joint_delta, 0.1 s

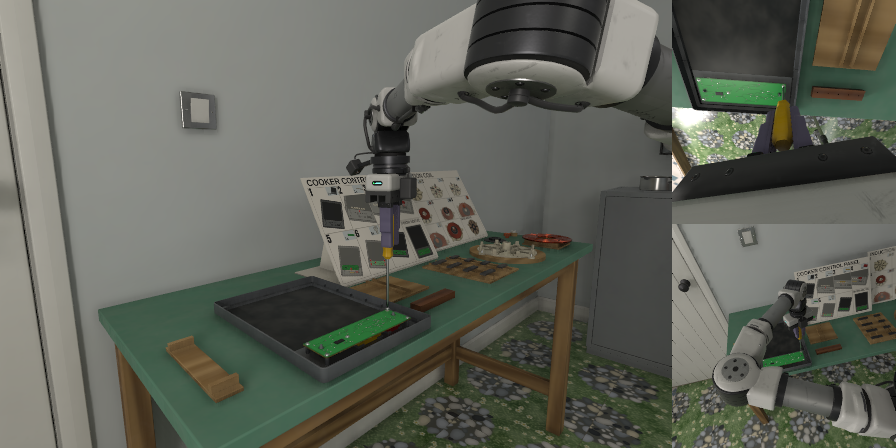R joints -49 101 89 113 79 86 -55, 685 -68 160, 0 -1 -100, -15 -99 1, 19. Torso joints 606. Base. Camera 529 595 299, 36 -92 -16, -93 -37 -2

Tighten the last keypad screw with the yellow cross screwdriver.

R499481491497513518796491 B500500500
